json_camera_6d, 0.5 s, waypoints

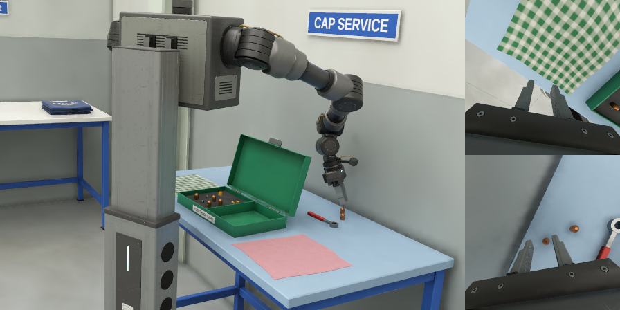R 408 165 2039, 30 95 8, -38 20 -91, 37. L -291 30 2200, -6 97 23, 80 18 -57, 33. Base. Camera 659, 5 -97 -23
{"right": {"position": [0.408, 0.165, 2.039], "rotation": [0.876, -0.241, -0.417, -0.377, 0.196, -0.905], "gripper": 0.037}, "left": {"position": [-0.291, 0.030, 2.200], "rotation": [0.593, -0.153, 0.791, 0.803, 0.182, -0.567], "gripper": 0.033}, "base": [0.000, 0.000, 0.000]}

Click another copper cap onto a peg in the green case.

{"right": {"position": [0.403, 0.198, 2.041], "rotation": [0.878, -0.239, -0.415, -0.376, 0.193, -0.906], "gripper": 0.030}, "left": {"position": [-0.291, 0.030, 2.199], "rotation": [0.593, -0.153, 0.791, 0.803, 0.182, -0.567], "gripper": 0.033}, "base": [0.000, 0.000, 0.000]}
